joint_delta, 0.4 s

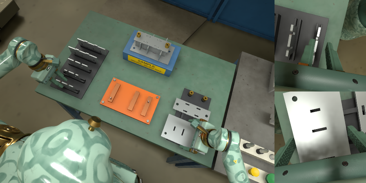R joints 20 67 -10 126 -125 98 -83, 405 -292 38, 11 40 -91, 99 -1 12, 110. L joints 27 67 -7 125 -123 116 -87, 390 299 91, 0 -41 -91, -100 0 0, 24. Torso joints 242. Base. Camera 176 -101 859, 37 10 -92, 38 -92 5

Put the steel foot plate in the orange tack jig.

R565486441464495541484500 L501500499500500500500500 B500500500
